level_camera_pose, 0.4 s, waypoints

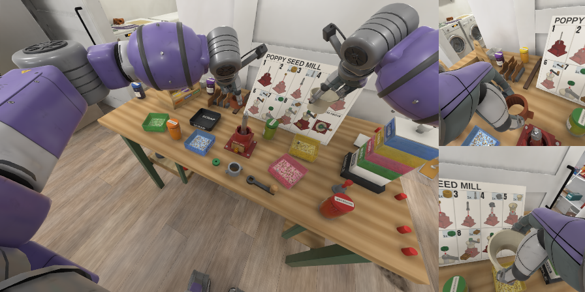R 326 249 418, -14 94 31, 91 0 42, 71, tips 15 6 124, 24 94 125, 7 89 125, -11 43 56. L 60 282 467, 35 93 11, 29 0 -96, 26, tips 16 -18 124, 17 -74 126, 6 -45 63, -10 -44 55. Base. Head 18 49. Camera 501, 0 76 65, 100 0 0
R581562355486594531591500542071t500500500i500500500m500500500r500500500 L515570367535593511529500404026t500500500i500500500m500500500r500500500 B500500500 E500500

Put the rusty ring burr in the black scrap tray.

R582562355486594531591500542055t502530497i499481501m499485498 L499583382535593514536500407011t505464488i503537486r500501500
